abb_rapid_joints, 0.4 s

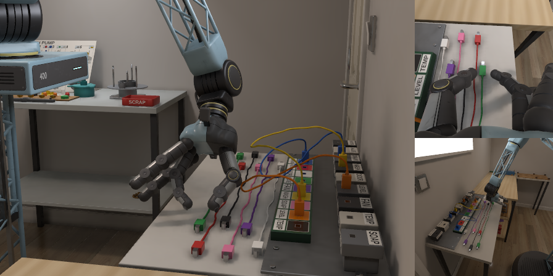R joints 37 55 29 115 84 -62 67, 617 -318 51, -1 -67 -74, -100 3 -1, 29, tips 0 -27 176, 30 125 157, 0 25 178, -30 124 157. Torso joints 597. Base. Camera 799 -1277 394, -17 96 -22, 98 17 0
MoveAbsJ [37.1,54.5,29.0,114.5,83.9,-62.2,67.1], vmax, fine, tool0;
g_MoveTo 28.7;
Set_thumb [0.0,-27.1,176.1];
Set_index [30.3,124.5,157.1];
Set_middle [0.0,24.9,178.1];
Set_ring [-30.3,124.5,156.7];
Set_torso [596.6];
Set_base [0.0,0.0,0.0];

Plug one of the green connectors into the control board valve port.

MoveAbsJ [37.3,55.5,27.7,115.1,80.5,-61.4,68.3], vmax, fine, tool0;
g_MoveTo 28.6;
Set_thumb [0.0,-27.0,176.2];
Set_index [30.3,123.9,157.7];
Set_middle [0.0,25.4,178.2];
Set_ring [-30.3,124.2,157.1];
